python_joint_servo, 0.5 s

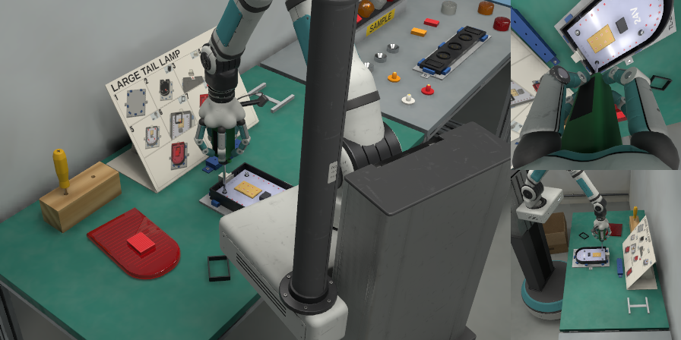R joints 2 30 116 -1 32 -112, 532 -15 165, 2 -1 -100, -37 93 -2, 40, tips 0 -28 146, 27 -8 146, 16 24 145, -15 23 145, -25 -7 146. Torso joints 780. Base. Camera -606 655 1140, 65 -44 -62, -55 -84 2
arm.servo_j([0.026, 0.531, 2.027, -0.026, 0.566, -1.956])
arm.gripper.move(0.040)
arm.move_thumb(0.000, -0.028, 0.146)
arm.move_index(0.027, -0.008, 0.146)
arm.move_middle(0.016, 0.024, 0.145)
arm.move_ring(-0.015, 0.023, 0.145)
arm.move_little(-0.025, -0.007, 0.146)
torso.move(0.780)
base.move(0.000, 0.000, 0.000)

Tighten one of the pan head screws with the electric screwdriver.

arm.servo_j([0.028, 0.544, 2.032, -0.020, 0.544, -1.961])
arm.gripper.move(0.026)
arm.move_thumb(0.000, -0.005, 0.134)
arm.move_index(-0.002, 0.001, 0.129)
arm.move_middle(-0.001, -0.001, 0.128)
arm.move_ring(0.000, -0.001, 0.129)
arm.move_little(0.004, 0.001, 0.128)
